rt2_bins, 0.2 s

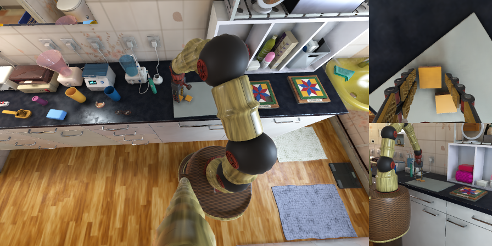R 535 281 36, 0 0 -100, 90 -43 0, 57. Camera 33 200 812, 36 3 -93, 9 -100 0

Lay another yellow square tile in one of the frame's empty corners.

0 128 128 128 128 128 128 175
